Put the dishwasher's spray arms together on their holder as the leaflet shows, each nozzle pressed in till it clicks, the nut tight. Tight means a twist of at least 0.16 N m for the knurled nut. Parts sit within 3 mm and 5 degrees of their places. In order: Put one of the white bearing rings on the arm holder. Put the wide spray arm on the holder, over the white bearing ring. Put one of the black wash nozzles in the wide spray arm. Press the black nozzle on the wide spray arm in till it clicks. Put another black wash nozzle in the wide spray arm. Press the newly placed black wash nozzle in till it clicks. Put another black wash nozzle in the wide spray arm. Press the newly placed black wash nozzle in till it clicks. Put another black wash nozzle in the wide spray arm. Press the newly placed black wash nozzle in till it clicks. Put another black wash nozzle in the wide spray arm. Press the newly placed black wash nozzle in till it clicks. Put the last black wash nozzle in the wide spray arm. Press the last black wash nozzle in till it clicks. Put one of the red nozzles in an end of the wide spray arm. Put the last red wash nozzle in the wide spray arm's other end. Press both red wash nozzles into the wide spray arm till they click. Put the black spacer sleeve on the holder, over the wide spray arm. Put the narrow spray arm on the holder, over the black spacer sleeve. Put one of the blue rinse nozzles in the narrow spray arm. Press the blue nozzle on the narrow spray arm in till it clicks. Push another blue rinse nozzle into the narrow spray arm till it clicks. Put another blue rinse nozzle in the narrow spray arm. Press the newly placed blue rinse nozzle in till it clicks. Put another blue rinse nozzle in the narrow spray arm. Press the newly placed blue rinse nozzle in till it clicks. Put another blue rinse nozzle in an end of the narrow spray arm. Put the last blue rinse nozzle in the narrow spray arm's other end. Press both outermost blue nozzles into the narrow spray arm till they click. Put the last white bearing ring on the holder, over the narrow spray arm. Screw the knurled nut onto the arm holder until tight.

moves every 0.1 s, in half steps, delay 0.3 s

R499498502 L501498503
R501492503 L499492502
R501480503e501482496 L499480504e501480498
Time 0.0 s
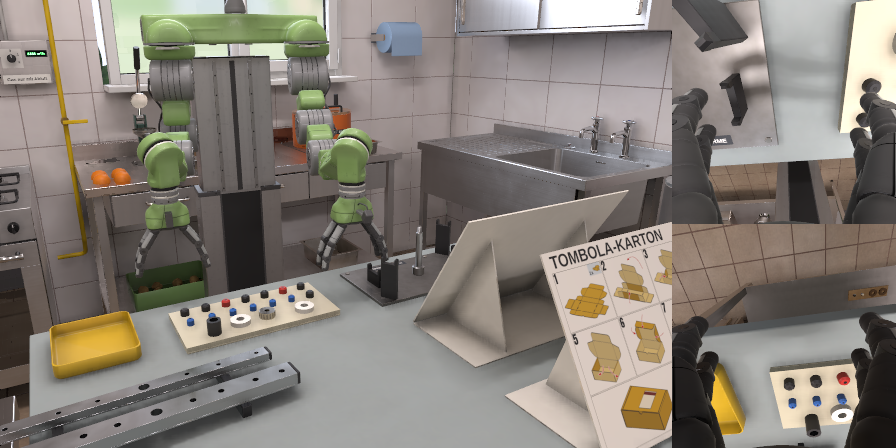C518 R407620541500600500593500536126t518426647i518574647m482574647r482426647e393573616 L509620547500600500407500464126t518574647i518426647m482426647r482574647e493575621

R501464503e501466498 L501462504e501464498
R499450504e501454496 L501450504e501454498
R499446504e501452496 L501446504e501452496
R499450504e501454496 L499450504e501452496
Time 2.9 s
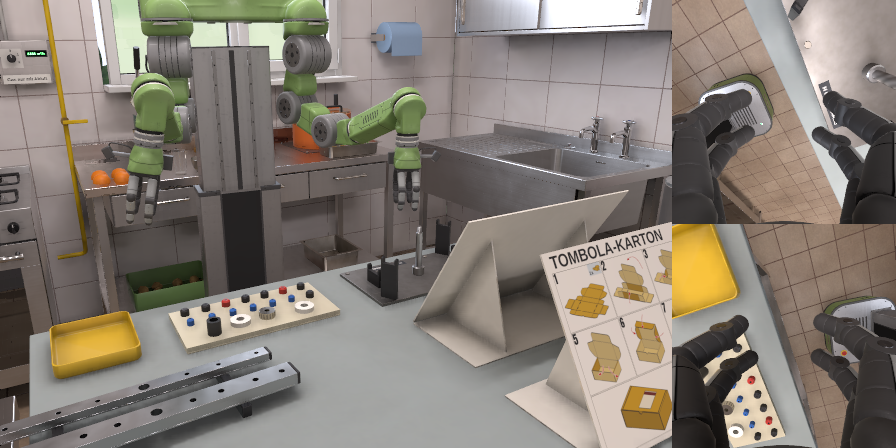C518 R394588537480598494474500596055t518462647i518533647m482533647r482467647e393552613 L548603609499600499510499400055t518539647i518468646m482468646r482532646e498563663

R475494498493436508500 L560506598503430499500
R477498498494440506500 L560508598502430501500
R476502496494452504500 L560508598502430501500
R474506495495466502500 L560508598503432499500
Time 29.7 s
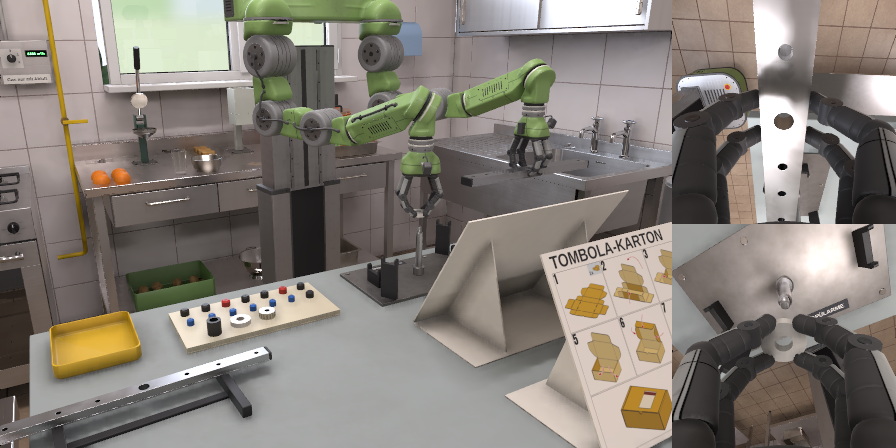C518 R551600575500600500400500492012t519486645i518515645m482516645r482483645e491555621 L636588629501600500548500412033t518524646i518475646m482475646r482524646e576546675

R495524471i503467481m503467482r503534481
R495526483i503467481m503467482r503534481
R495528493i503467481m503467482r503534481
R496530499t497521490i503467481m503467482r503534481
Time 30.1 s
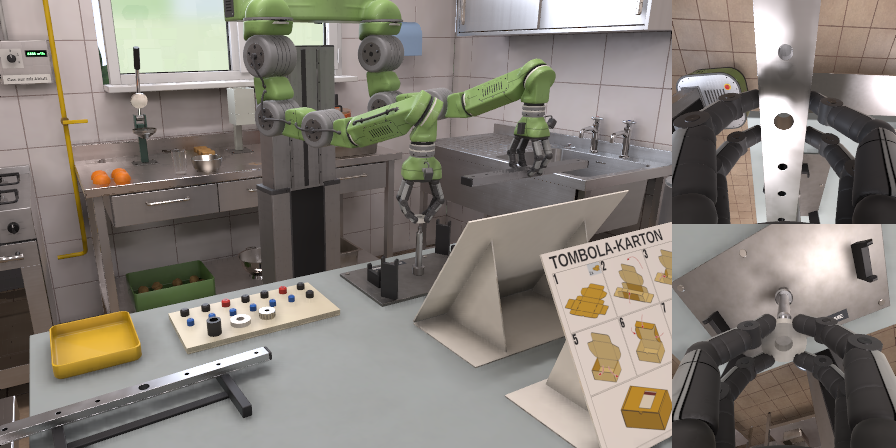C518 R551604569500600501400500492012t519486645i518515645m482516645r482483645e493555618 L636588629501600500548500412033t518524646i518475646m482475646r482524646e576546675

R496534501i503467481m503467482r503534481
R496544501i503467481m503467482r503534481
R496560501i503467481m503468482r503533481
R496570501t498520490i503468482m503469483r503533482
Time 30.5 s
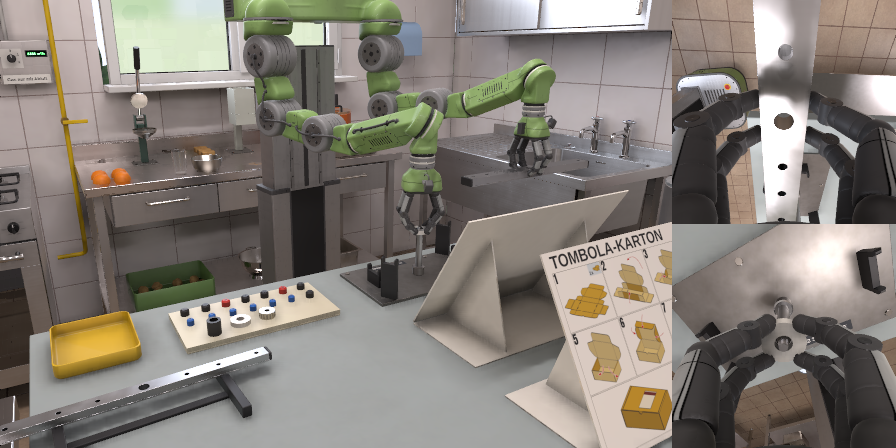C518 R551611568500600500400500492013t519486645i518515645m482516645r482483645e492559618 L636588629501600500548500412033t518524646i518475646m482475646r482524646e576546675

R498570502i503469482m503469483r503532482
R498556500i503469483m503470484r503532483
R496540501i503469483m504470484r503532483
R496524501i504469483m504470484r503532483
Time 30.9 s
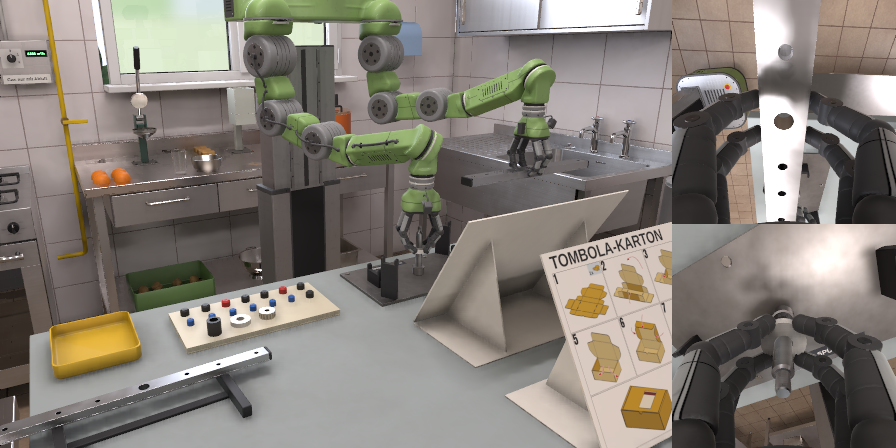C518 R551623568499600501400499492013t519486645i518515645m482516645r482483645e492563618 L636588629501600500548500412033t518524646i518475646m482475646r482524646e576546675

Ri504469483m504470484r504532483
Ri504469483m504470484r504532483
Ri504469483m504470484r504532483
Ri504469483m504470484r504532483
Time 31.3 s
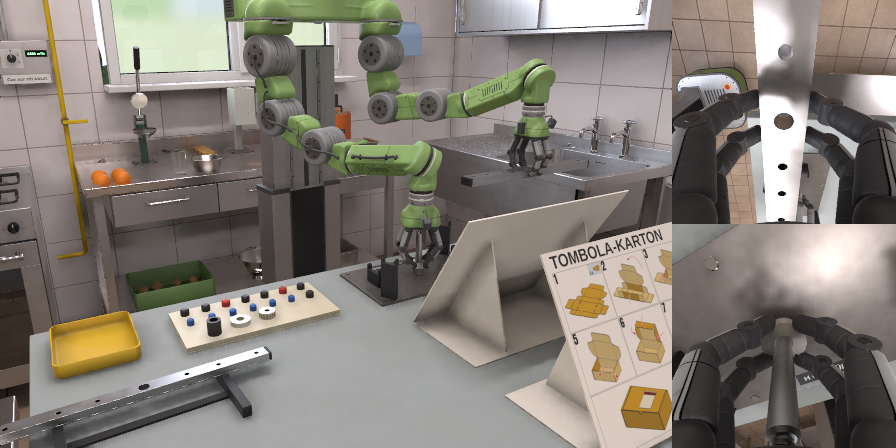C518 R551631568500600500400500492013t519486645i518515645m482516645r482483645e492567618 L636588629501600500548500412033t518524646i518475646m482475646r482524646e576546675

Rt499510496i502483493m502484494r502517493
R496500501500498500500t500499500i500499500m500499500r500501500
Ri500501500m500501500r500499500
Rt500499500i500501500m500501500r500499500
R496488501t499499500i500501500m500502500r500499500 L487494496
R496466501t499498500i500502500m500502500r500498500 L470490485
